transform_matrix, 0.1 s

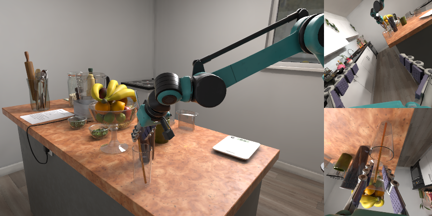R 454 -749 174, -21 -63 -75, 95 -31 -1, 28. L 580 34 128, 9 -99 -7, -93 -5 -36, 116. Camera 926 -240 463, -73 -64 -26, -66 75 3
right matrix: 0.228 0.951 -0.208 0.454 0.716 -0.308 -0.626 -0.749 -0.659 -0.006 -0.752 0.174; gripper: 0.028
left matrix: -0.357 -0.930 0.085 0.580 -0.097 -0.054 -0.994 0.034 0.929 -0.363 -0.071 0.128; gripper: 0.116

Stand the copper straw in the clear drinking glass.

right matrix: 0.228 0.951 -0.208 0.460 0.715 -0.308 -0.627 -0.729 -0.660 -0.006 -0.751 0.209
left matrix: -0.359 -0.930 0.085 0.580 -0.096 -0.054 -0.994 0.035 0.929 -0.365 -0.070 0.128
